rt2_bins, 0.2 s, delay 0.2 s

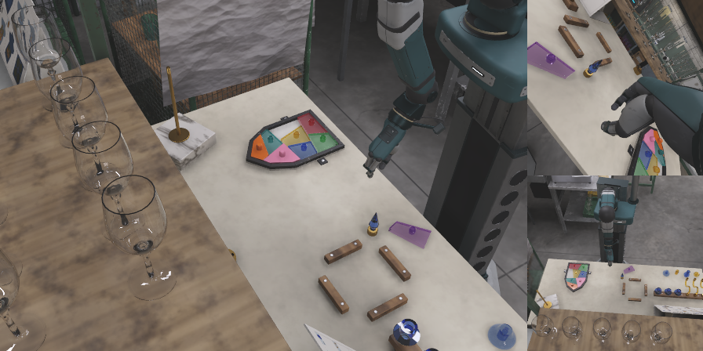R 352 65 87, 4 -12 -99, 94 35 0, 16, tips 16 25 125, 15 69 125, 6 43 74. Camera 989 911 1151, -24 -64 -73, -93 37 -1

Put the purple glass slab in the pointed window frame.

0 125 170 122 122 125 167 213 128 128 128 128 128 128 128 128 128
